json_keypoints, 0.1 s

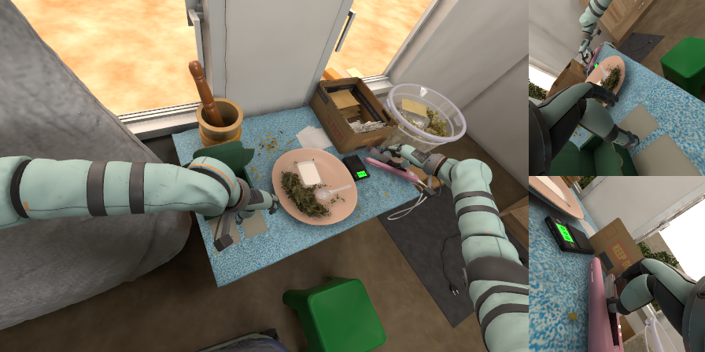R 612 -601 21, 43 6 -90, 81 42 41, 19, tips 13 19 104, 12 66 105, 5 37 62. L 498 -124 60, -1 0 -100, -15 99 0, 67, tips 13 1 105, 18 -79 105, 4 -79 106. Base. Head -17 30. Camera 340 -27 536, 46 -26 -85, -26 -96 15
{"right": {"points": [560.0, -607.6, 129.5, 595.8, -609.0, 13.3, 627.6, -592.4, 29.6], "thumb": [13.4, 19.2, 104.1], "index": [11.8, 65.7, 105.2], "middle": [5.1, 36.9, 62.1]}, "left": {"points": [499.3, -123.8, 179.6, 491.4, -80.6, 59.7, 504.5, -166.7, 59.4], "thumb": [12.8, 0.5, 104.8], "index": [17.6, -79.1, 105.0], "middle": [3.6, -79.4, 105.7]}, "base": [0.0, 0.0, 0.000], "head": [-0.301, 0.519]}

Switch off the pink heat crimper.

{"right": {"points": [562.9, -608.2, 125.5, 599.0, -608.0, 10.0, 623.5, -594.7, 21.7], "thumb": [13.5, 23.2, 103.1], "index": [13.8, 57.7, 104.2], "middle": [5.1, 36.9, 60.5]}, "left": {"points": [499.8, -124.0, 179.6, 491.8, -80.7, 59.8, 505.0, -166.8, 59.5], "thumb": [12.9, 0.4, 104.8], "index": [17.5, -78.8, 105.8], "middle": [3.7, -79.0, 105.7]}, "base": [0.1, 0.0, 0.000]}
